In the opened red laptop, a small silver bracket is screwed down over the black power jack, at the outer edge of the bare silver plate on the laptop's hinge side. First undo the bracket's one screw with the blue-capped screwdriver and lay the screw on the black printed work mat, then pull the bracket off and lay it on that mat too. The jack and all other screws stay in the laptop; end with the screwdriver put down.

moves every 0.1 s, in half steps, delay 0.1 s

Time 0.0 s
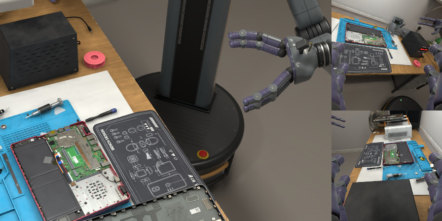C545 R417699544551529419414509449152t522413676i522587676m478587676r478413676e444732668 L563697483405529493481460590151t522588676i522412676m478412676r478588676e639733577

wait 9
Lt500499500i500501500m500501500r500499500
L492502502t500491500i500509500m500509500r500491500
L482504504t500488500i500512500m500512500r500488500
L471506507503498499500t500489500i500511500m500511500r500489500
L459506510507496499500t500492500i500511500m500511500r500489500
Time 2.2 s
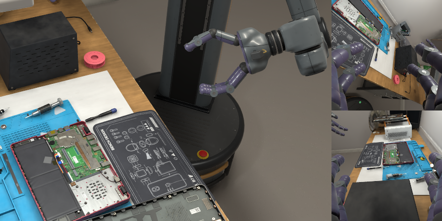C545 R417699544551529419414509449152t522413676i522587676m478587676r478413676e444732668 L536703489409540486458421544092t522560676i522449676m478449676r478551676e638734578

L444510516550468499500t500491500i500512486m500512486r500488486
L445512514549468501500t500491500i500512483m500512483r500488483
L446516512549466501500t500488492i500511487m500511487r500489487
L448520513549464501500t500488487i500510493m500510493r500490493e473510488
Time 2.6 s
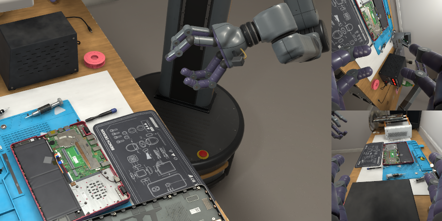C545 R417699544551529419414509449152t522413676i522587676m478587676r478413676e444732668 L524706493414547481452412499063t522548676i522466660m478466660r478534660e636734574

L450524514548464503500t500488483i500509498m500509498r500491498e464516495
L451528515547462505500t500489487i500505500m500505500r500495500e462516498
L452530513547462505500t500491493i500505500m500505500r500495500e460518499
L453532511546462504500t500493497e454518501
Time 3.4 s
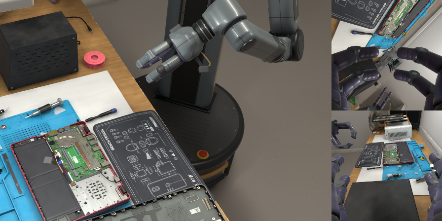C545 R417699544551529419414509449152t522413676i522587676m478587676r478413676e444732668 L502720498425560471484442420027t522525655i522478655m478478655r478522655e617742574

L455534512542456506500t500498499i500504499m500504499r500496499
L458536511541456508500t500498501i500498502m500498502r500502502
L463542510538454509500t500498501i500498501m500498501r500502501
L468546510536454508500e458510532
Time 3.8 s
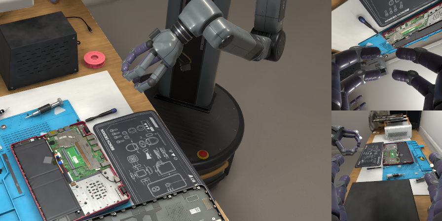C545 R417699544551529419414509449152t522413676i522587676m478587676r478413676e444732668 L492728500432565467517471406023t522522655i522480655m478480655r478520655e603746580

L474544507534458509500e486502509
L479540505529464509500e508498493
L487530502521472507500e517496484
L492520502513482505500e517496482
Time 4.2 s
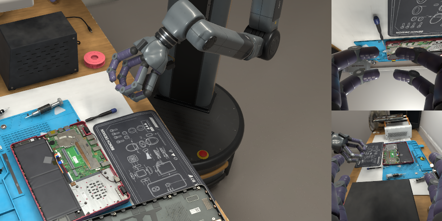C545 R417699544551529419414509449152t522413676i522587676m478587676r478413676e444732668 L487737502438570464544494411025t522522656i522478656m478478656r478522656e599747583

L496510503506492501500e511498488
hold
hold
hold
L496510500500500500500t500499500e513496489
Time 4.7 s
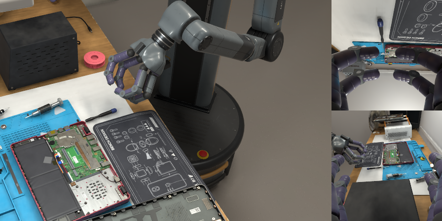C545 R417699544551529419414509449152t522413676i522587676m478587676r478413676e444732668 L486740502440571463552500414025t522522656i522478656m478478656r478522656e601746581

L487524500500498500500e523492478
L478538499e512496490
L470548500500498500500e496502507
L469548499500496500500
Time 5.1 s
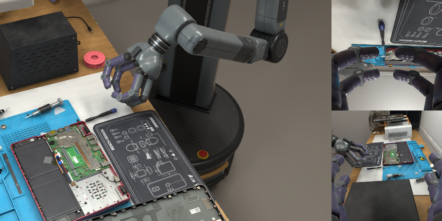C545 R417699544551529419414509449152t522413676i522587676m478587676r478413676e444732668 L483745502440571463553500415024t522521656i522478656m478478656r478522656e603745578

L472540497
L482528495
L493514496
L496504498
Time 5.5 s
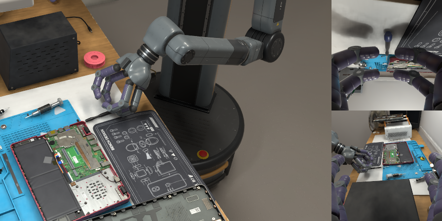C545 R417699544551529419414509449152t522413676i522587676m478587676r478413676e444732668 L477754501441571462554500416024t522521656i522478656m478478656r478522656e601746579

hold
hold
hold
L503502499
L502504501
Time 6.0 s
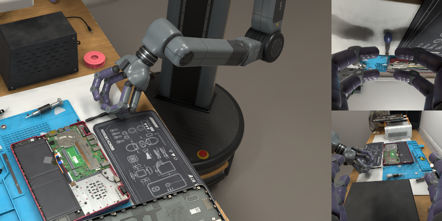C545 R417699544551529419414509449152t522413676i522587676m478587676r478413676e444732668 L477754501441571462554500416024t522521656i522478656m478478656r478522656e600746579

L502506501
L504508502
L502508501
L500506500
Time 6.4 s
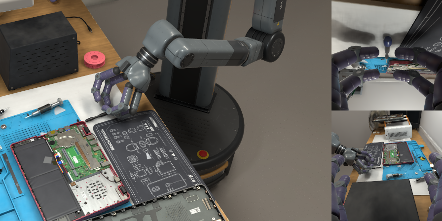C545 R417699544551529419414509449152t522413676i522587676m478587676r478413676e444732668 L477756501441571462554500416024t522521656i522478656m478478656r478522656e601746580

L500504500
L502506501
L502506501
L500506500
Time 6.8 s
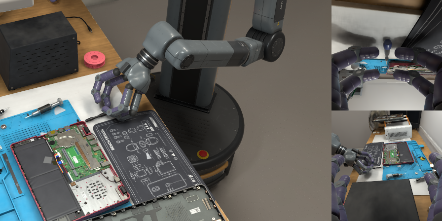C545 R417699544551529419414509449152t522413676i522587676m478587676r478413676e444732668 L478757501441571462554500416024t522521656i522478656m478478656r478522656e602746580

L500506500
L500506500
L500504500
L500504500
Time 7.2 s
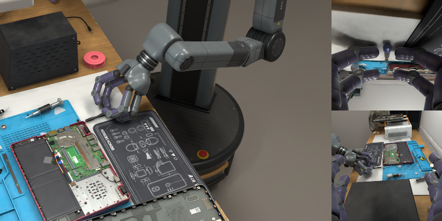C545 R417699544551529419414509449152t522413676i522587676m478587676r478413676e444732668 L477758501441571462554500416024t522521656i522478656m478478656r478522656e602746581

L500506500
L500508500
L500500500i500501500
hold
hold
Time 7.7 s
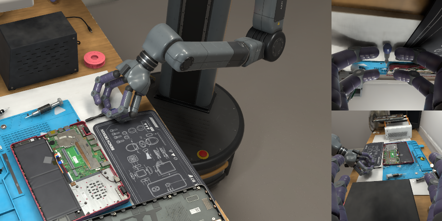C545 R417699544551529419414509449152t522413676i522587676m478587676r478413676e444732668 L477759501441571462554500416024t522521656i522478655m478478656r478522656e602746581

hold
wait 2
L495500497
L490498493t500496500i500504500m500504500r500496500
L492498494m500505500r500495500
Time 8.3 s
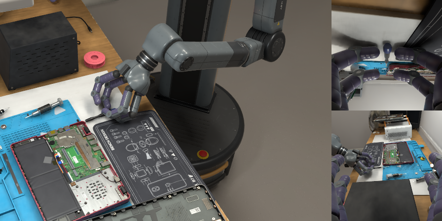C545 R417699544551529419414509449152t522413676i522587676m478587676r478413676e444732668 L477759501441571462554500416023t522521656i522479655m478478656r478522656e601746581

Lt500496500i500505500
L500500500t500497500i500505500m500505500r500495500
Lt500497500i500504500m500505500r500495500
Lt500497500i500505500m500505500r500495500
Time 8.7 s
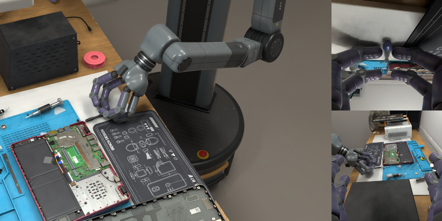C545 R417699544551529419414509449152t522413676i522587676m478587676r478413676e444732668 L476758500441571462554500416013t522516656i522484656m478483656r478517656e600746580

Lt500497500i500505500m500505500r500495500
Lt500496500m500505500r500495500
Lt500501500i500499500m500505500r500495500
Lm500505500r500495500
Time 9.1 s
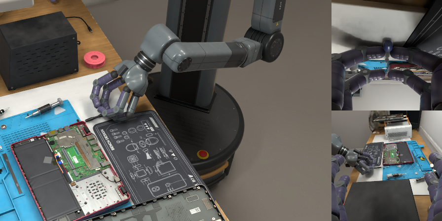C545 R417699544551529419414509449152t522413676i522587676m478587676r478413676e444732668 L476758500441571462554500416006t522514656i522488656m478489656r478511656e600746580

Lt500497498i500506497m500504498r500496498
Lt500492496i500512494m500508494r500492494
Lt500490494i500515492m500512491r500488491
Lm500511492
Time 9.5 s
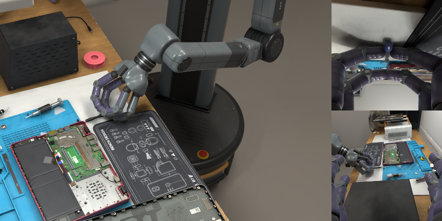C545 R417699544551529419414509449152t522413676i522587676m478587676r478413676e444732668 L476759500441571462554500416005t522513656i522489655m478492655r478508655e600746580

Lt500490495i500515492m500512493r500488493
L500496500
L500492500
L500484500
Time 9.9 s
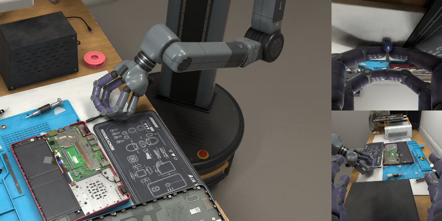C545 R417699544551529419414509449152t522413676i522587676m478587676r478413676e444732668 L476758500441571462554500416004t522512656i522489656m478493655r478507655e600746580

L500478500
L500484500
hold
hold
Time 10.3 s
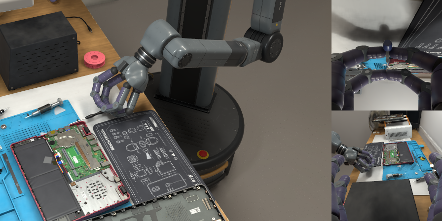C545 R417699544551529419414509449152t522413676i522587676m478587676r478413676e444732668 L476755500441571462554500416004t522512656i522489656m478493655r478507655e600746579

L501492498
L502484496
L505478487
L508476472500502500500
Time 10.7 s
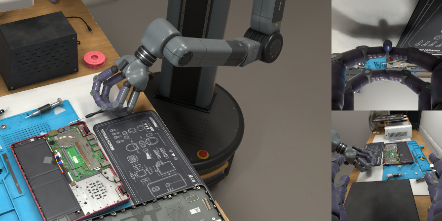C545 R417699544551529419414509449152t522413676i522587676m478587676r478413676e444732668 L476753500441571462554500416004t522512656i522489656m478493655r478507655e599746578

L513480455
L517488443500504500500
L519494435501506503500
L520498433501506503500
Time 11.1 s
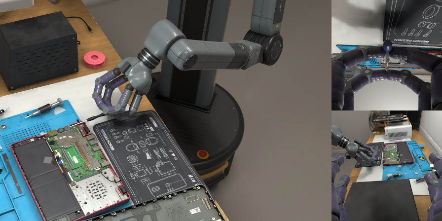C545 R417699544551529419414509449152t522413676i522587676m478587676r478413676e444732668 L478749491440571463553500415004t522512656i522489656m478493655r478507655e598744572

L518506440499504502500
L515512451
L511518467500502500500
L505520482
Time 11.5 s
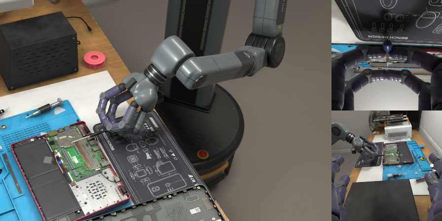C545 R417699544551529419414509449152t522413676i522587676m478587676r478413676e444732668 L482750477438570465550500413004t522512656i522489656m478493655r478507655e599741565

L502522492
L501518498
L501514503
L499508502t500493496i500512493m500509495r500491495
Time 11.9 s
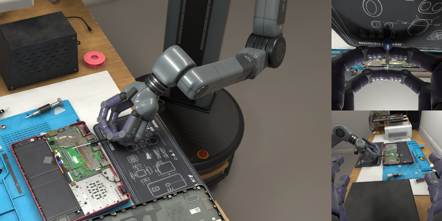C545 R417699544551529419414509449152t522413676i522587676m478587676r478413676e444732668 L483755475438570466549501413004t522512656i522489657m478493655r478507655e599741565

L500504500t500498499i500504498m500503499r500497499
Lt500501500i500499500m500499500r500501500
Lt500502500i500498500m500498500r500502500
Lt500504500i500496500m500497500r500503500
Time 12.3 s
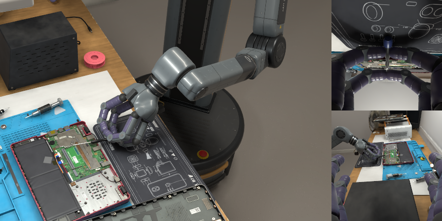C545 R417699544551529419414509449152t522413676i522587676m478587676r478413676e444732668 L483756475438570466549501413004t522512656i522489657m478493655r478508655e599741565

Lt500505500i500495500m500496500r500504500
Lt500506499i500492499m500490500r500510500
hold
Lt500502500i500496500
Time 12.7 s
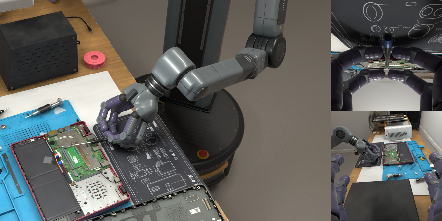C545 R417699544551529419414509449152t522413676i522587676m478587676r478413676e444732668 L483756475438570466549501413015t522518656i522484656m478487655r478513655e599741565

hold
hold
Lm500499501r500501501
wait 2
L498506499
L496510498
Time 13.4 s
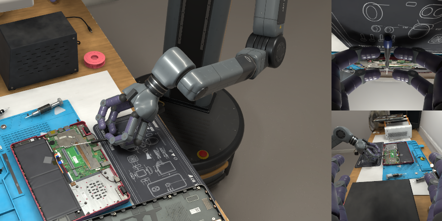C545 R417699544551529419414509449152t522413676i522587676m478587676r478413676e444732668 L483756475438570466549501413021t522520656i522480656m478480656r478520656e599741565

L496508498
hold
hold
Lt500495500i500505500m500504500r500496500
Lm500505500r500495500
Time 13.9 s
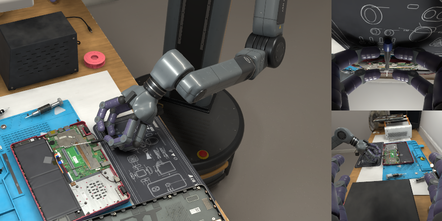C545 R417699544551529419414509449152t522413676i522587676m478587676r478413676e444732668 L482757475438570466549501413021t522520656i522480656m478480656r478520656e599741566

Lt500495500i500505500m500505500r500495500
Lt500497500i500505500m500505500r500495500
Lt500497500i500505500m500505500r500495500
Lt500497500i500505500m500505500r500495500
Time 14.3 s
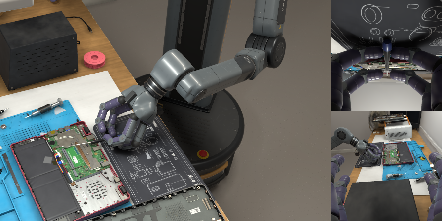C545 R417699544551529419414509449152t522413676i522587676m478587676r478413676e444732668 L482757475438570466549501413011t522515656i522485656m478485656r478515656e599741566

Lt500501500i500500499m500505500r500495500
Lm500505500r500495500
Lt500497498i500505497m500503498r500497498
Lt500492495i500513493m500509493r500491493
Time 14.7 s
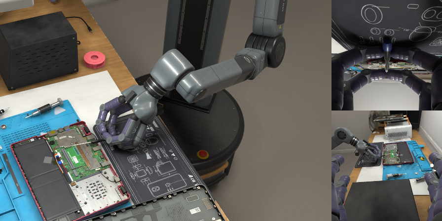C545 R417699544551529419414509449152t522413676i522587676m478587676r478413676e444732668 L482757475438570466549501413009t522514657i522487656m478491656r478509656e599741566

Lt500488493i500519490m500515489r500485489
Lt500488492i500519488m500515489r500485489
Lt500488493i500518489m500515490r500485490
hold
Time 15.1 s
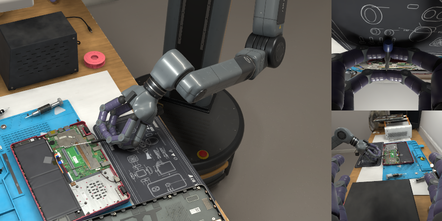C545 R417699544551529419414509449152t522413676i522587676m478587676r478413676e444732668 L482757475438570466549501413004t522512655i522490655m478493654r478507654e599741566

Lt500488493
L500496500
L500490500
L500484500
L500480500
